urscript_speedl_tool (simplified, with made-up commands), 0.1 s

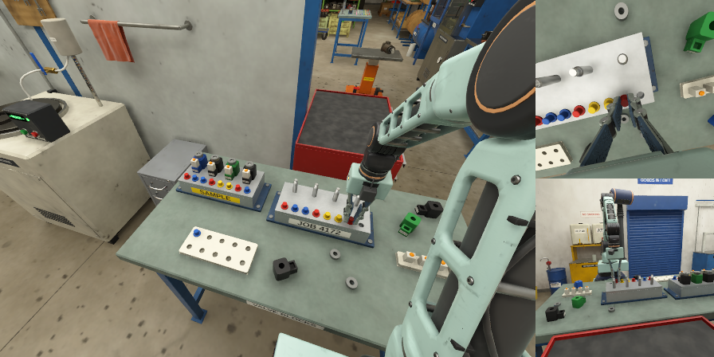R 258 540 396, 0 100 0, 96 0 -29, 14. Base. Head 17 44. Camera 640, 0 69 72, 100 0 0

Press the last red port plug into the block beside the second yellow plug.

speedl(in_tool([0.001, 0.004, 0.030, 0.00, 0.00, 0.00]), a=5)
rq_move(243)
set_base([0.000, 0.000, 0.00])
set_head([0.00, 0.00])
